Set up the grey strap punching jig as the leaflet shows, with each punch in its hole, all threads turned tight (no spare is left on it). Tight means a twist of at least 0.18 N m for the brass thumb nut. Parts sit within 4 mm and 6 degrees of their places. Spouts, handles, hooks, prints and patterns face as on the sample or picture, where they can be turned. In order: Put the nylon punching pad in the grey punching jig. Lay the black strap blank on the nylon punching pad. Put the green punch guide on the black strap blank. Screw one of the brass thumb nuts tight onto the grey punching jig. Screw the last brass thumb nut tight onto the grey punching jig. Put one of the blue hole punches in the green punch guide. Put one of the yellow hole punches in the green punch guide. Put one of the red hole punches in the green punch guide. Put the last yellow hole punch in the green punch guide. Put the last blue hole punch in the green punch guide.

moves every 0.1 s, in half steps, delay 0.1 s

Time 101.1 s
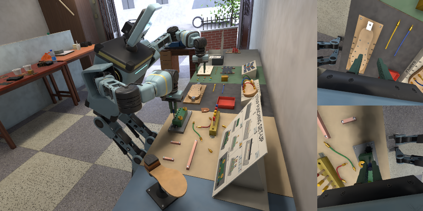C528 R503641485499600501406499535012e460579421 L562625596500600500597500477043e521558660

R500518500
R500510500
hold
hold
R500502500500500500513
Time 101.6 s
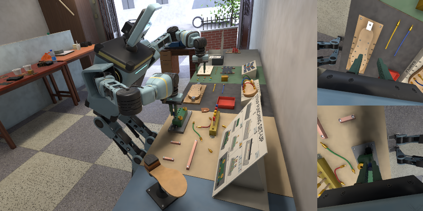C528 R503644485499600501406499535012e460582421 L562625596500600500597500477043e521558660

hold
hold
hold
hold
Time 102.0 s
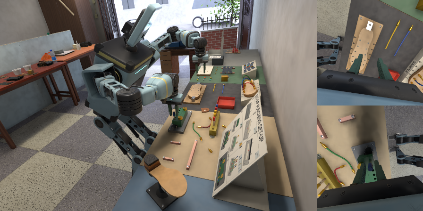C528 R503644485499600501406499535025e460582421 L562625596500600500597500477043e521558660

hold
R500480500
R504458500500500500503
R528448497
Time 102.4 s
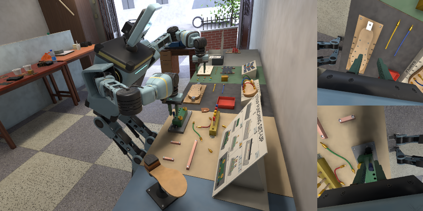C528 R503643485499600501406499535025e460581421 L562625596500600500597500477043e521558660

R556450493e522472517
R581470490e536478528
R595490487
R599504486498500498500
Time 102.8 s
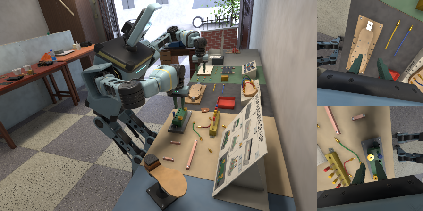C528 R514633484499600501406499535028e465576425 L562625596500600500597500477043e521558660

R601508488
R601512488
R601514488
R601518488
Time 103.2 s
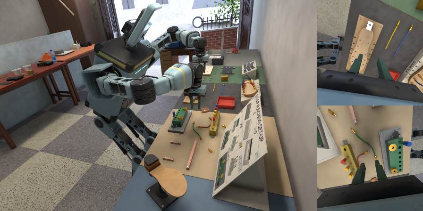C528 R539635481499600500406499535028e478578437 L562625596500600500597500477043e521558660

R593520489
R571518489
R547516492
R524512497
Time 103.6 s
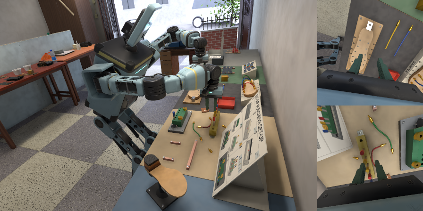C528 R556638479499600500406499535028e485580447 L562625596500600500597500477043e521558660

hold
hold
hold
hold
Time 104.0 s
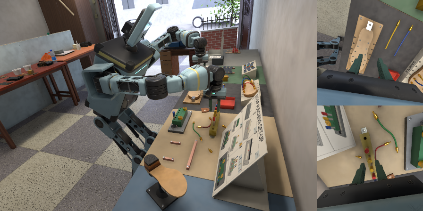C528 R559640478500600500406500535028e487581449 L562625596500600500597500477043e521558660

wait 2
R502512498
R502524498
R502532500
R502534500
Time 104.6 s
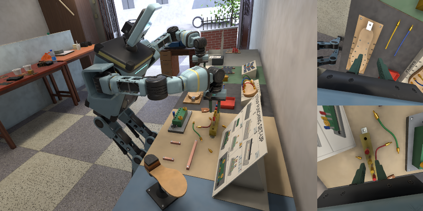C528 R559642478500600500406500535028e487583450 L562625596500600500597500477043e521558660

R500532500
R500524500
R500514500
hold
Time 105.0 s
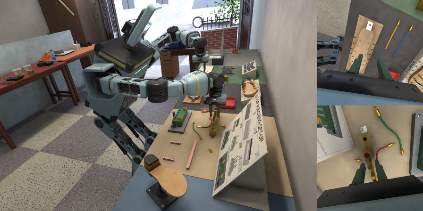C528 R559649478500600500406500535028e487586450 L562625596500600500597500477043e521558660

hold
R500500500498500500481
hold
R500500500500500500500
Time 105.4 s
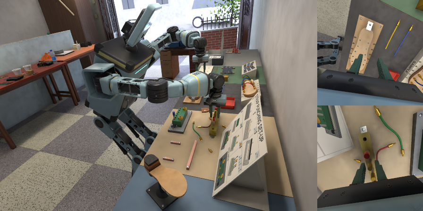C528 R559649478500600499406500535013e488586450 L562625596500600500597500477043e521558660

hold
hold
R500500500500500500497
R500500500500500500497
R500500500500500500506
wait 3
R500478500
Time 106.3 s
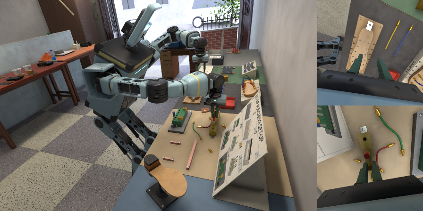C528 R559649478500600500406500535012e487586450 L562625596500600500597500477043e521558660

R496454502
R479436507e485458480
R453434510
R427444515
